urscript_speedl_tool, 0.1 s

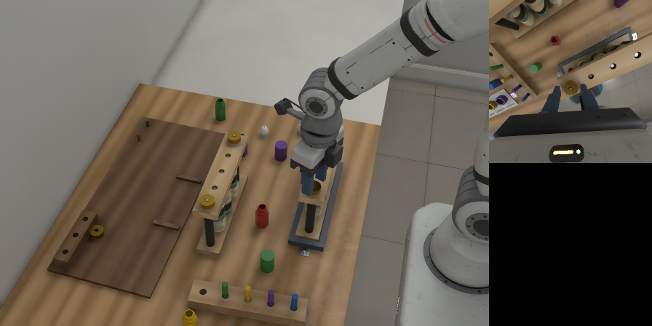R 130 907 815, 0 100 0, 61 0 79, 38. Base. Camera 1082, -1 72 69, 100 1 0

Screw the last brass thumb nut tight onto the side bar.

speedl(in_tool([0.130, -0.067, -0.080, 0.00, 0.01, -0.15]), a=5)
rq_move(166)
set_base([0.000, 0.000, 0.00])
